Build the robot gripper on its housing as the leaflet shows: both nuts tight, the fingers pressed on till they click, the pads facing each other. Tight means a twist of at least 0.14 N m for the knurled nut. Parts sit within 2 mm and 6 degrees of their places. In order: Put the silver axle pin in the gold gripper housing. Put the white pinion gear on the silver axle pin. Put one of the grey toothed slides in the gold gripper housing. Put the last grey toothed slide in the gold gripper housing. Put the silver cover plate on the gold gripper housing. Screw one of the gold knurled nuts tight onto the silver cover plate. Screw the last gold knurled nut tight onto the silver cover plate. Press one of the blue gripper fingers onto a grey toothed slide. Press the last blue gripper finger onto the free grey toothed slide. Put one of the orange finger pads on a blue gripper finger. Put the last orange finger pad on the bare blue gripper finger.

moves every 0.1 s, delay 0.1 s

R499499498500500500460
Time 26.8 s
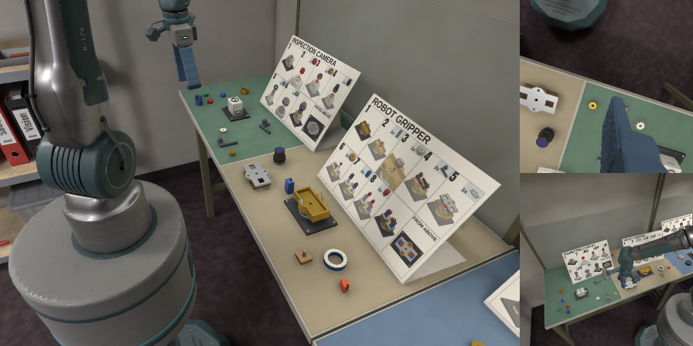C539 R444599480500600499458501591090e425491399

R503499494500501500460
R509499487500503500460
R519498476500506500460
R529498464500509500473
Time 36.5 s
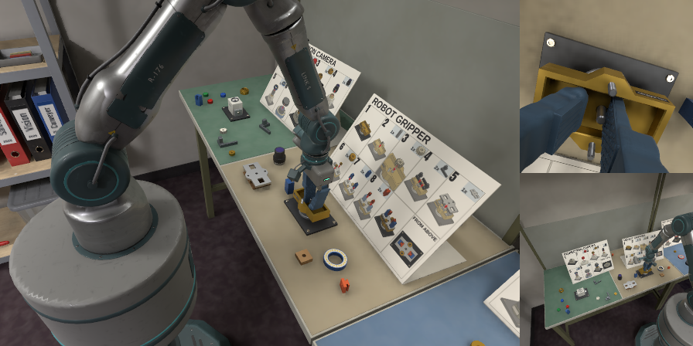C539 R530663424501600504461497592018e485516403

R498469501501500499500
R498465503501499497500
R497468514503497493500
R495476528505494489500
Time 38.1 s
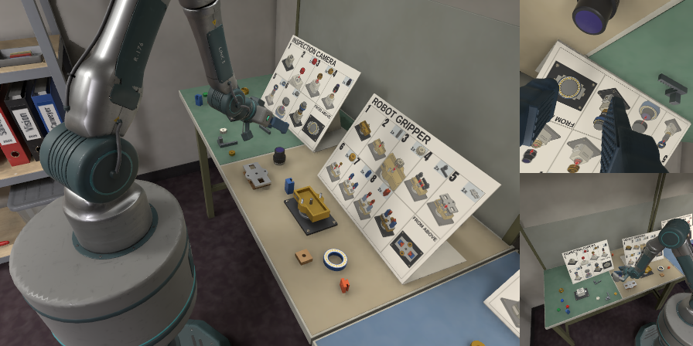C539 R505642495549565558421505561042e455511430

R449501545488488511500
R446502543483487514500
R445506540478486517500
R444511536475486518500
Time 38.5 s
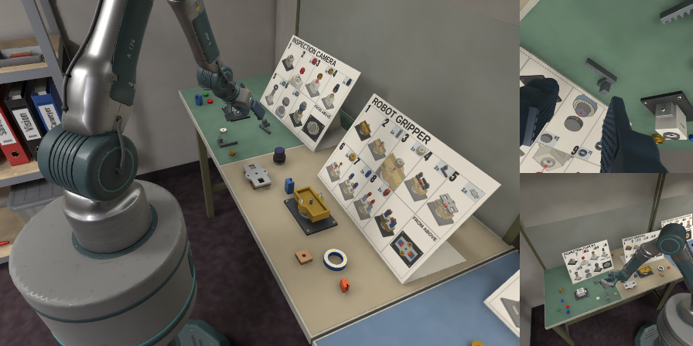C539 R484643515529579554411501546042e446511435

R446518531474488517500
R450525527475489516500
R464534516478491514500
R477538508481493511500
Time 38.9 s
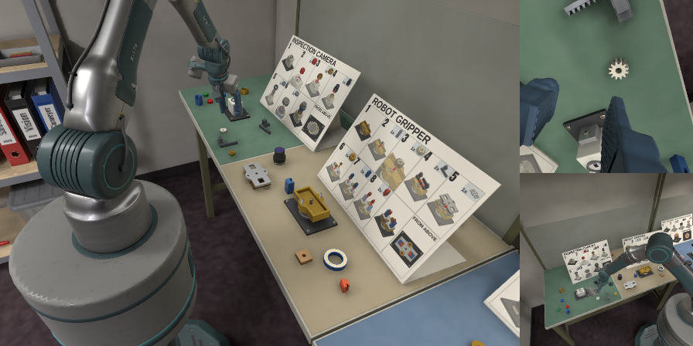C539 R463651529501597524405493532042e442522449

R487532502487496508500
R494523500493498504500
R499511498
R500503498500500501500
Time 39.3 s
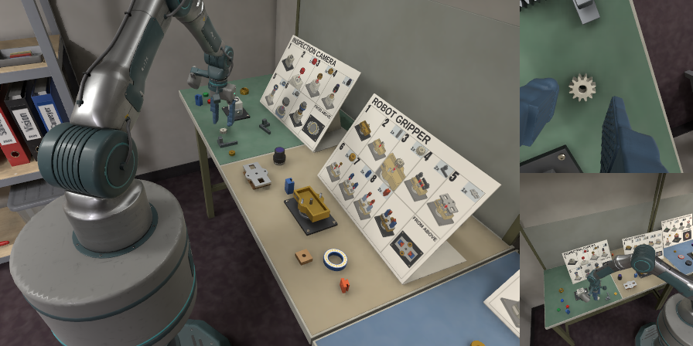C539 R456665532489599503404488527042e444538461

hold
hold
hold
hold
hold
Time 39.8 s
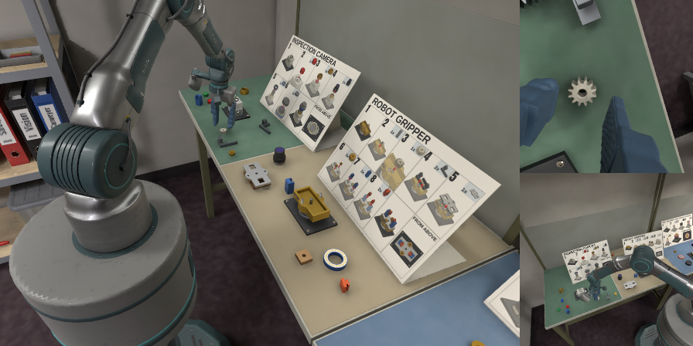C539 R457666532488599504405487527042e445538461

R500498498
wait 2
R499499498
hold
R500501497
R502506495
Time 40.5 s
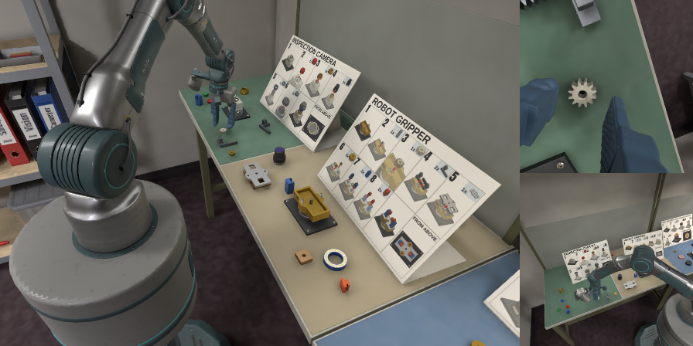C539 R457666532488599504405487527042e445538461

R503511494500501500500
R503512496
R502510498
R501507498
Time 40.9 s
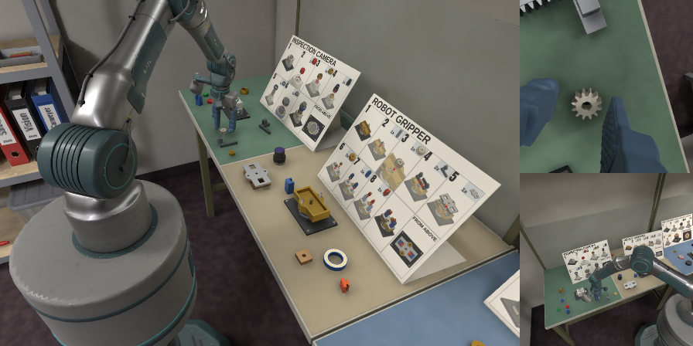C539 R458670530488599504405487528042e446540461

R501504499
hold
R500499499
hold
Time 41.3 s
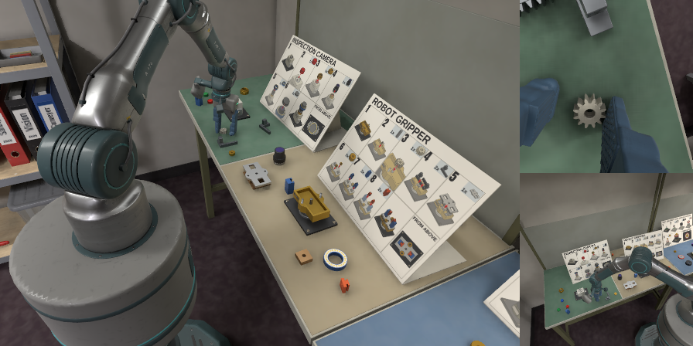C539 R458672530488599504405488528042e446542462

R499499498500500500482
hold
hold
hold
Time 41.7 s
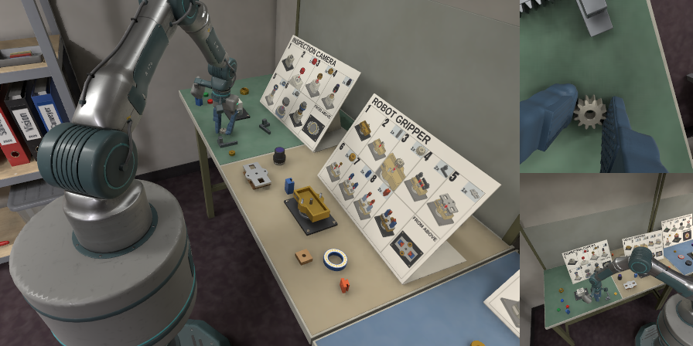C539 R458673530488599503405488528027e446542462

R500496499
R500493499500500500497
R500491499
R499491499
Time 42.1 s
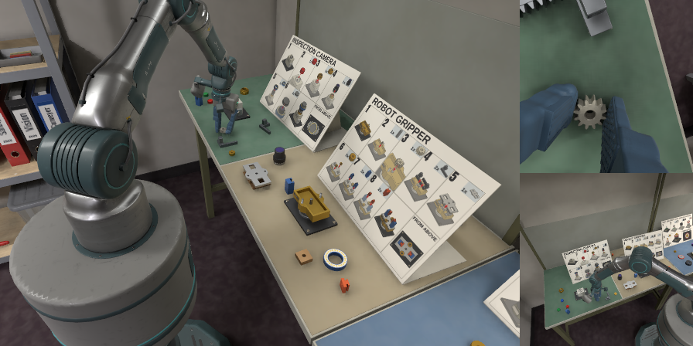C539 R458671530488599503405488528027e446541462

R499493499
hold
hold
hold
R500489498501500499500
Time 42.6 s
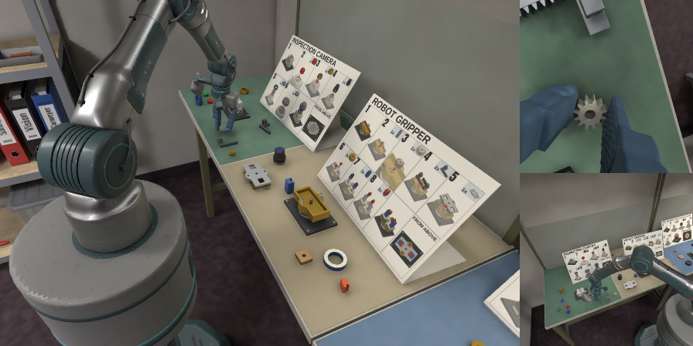C539 R458670530488599503405488528027e446540461

R502479496502500499500
R506467490503501499500
R511463483502503500500
R519464472501505500500
